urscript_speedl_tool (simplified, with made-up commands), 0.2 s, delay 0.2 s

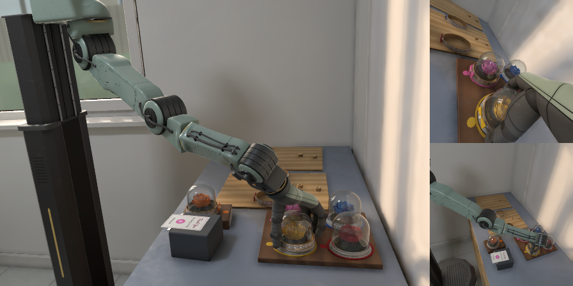R 166 503 875, 0 100 0, 84 0 55, 95, tips 20 -1 149, 27 113 150, 5 113 150, -16 108 145. Base. Camera 550, -2 27 96, 100 8 0

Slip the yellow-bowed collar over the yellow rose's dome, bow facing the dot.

speedl(in_tool([0.000, 0.000, 0.000, 0.00, 0.00, 0.00]), a=5)
rq_move(47)
set_thumb([0.000, 0.000, 0.000])
set_index([0.000, 0.000, 0.000])
set_middle([0.000, 0.000, 0.000])
set_ring([0.000, 0.000, 0.000])
set_base([0.000, 0.000, 0.00])
